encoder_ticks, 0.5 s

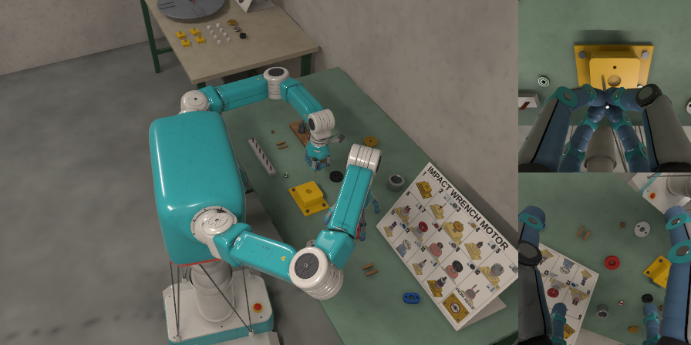R joints 103 78 -65 104 118 -108 -35, 397 -303 335, 0 0 -100, 0 100 0, 126, tips 0 -73 123, 72 0 123, 0 72 123, -72 0 123. L joints 87 34 -65 98 -89 97 47, 430 62 144, 0 0 -100, 83 -56 0, 0, tips 0 9 120, 6 0 119, 0 -5 119, -6 0 119. Torso joints 405. Base. Camera -4 -992 1329, 14 67 -73, 97 -23 -2
3224,2938,1310,3236,3385,818,1650,126,0,-73,123,72,0,123,0,72,123,-72,0,123,3038,2435,1305,3162,1036,3149,2579,0,0,9,120,6,0,119,0,-5,119,-6,0,119,405,0,0,2048

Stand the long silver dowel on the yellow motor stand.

3224,2938,1310,3236,3386,818,1650,126,0,-73,123,72,0,123,0,72,123,-72,0,123,3019,2407,1282,3153,1004,3123,2589,0,0,4,117,-3,2,113,0,1,115,2,2,114,405,0,0,2048
